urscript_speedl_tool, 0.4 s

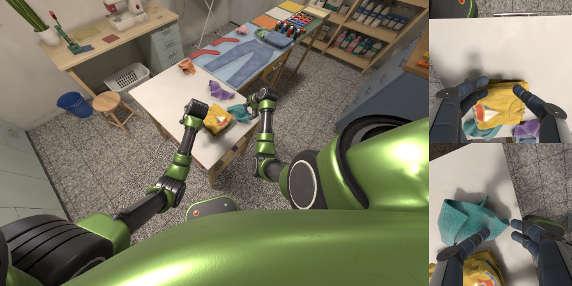R 222 737 580, 0 100 0, 53 0 -85, 35, tips 0 -27 146, 12 25 147, -12 25 147. L -101 685 474, 6 99 12, -62 -5 78, 41, tips 0 29 145, 12 -28 146, -12 -28 147. Base. Head -14 63. Camera 1641, 0 89 45, 100 0 0

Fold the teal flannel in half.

speedl(in_tool([-0.003, -0.002, 0.085, 0.00, 0.00, -0.02]), a=5) # right
rq_move(185) # right
set_thumb([0.000, 0.000, 0.000]) # right
set_index([0.000, 0.000, 0.000]) # right
set_middle([0.000, 0.000, 0.000]) # right
speedl(in_tool([0.000, 0.000, 0.000, 0.00, 0.00, 0.00]), a=5) # left
rq_move(173) # left
set_thumb([0.000, 0.000, 0.000]) # left
set_index([0.000, 0.000, 0.000]) # left
set_middle([0.000, 0.000, 0.000]) # left
set_base([0.000, 0.000, 0.000])
set_head([0.00, 0.00])
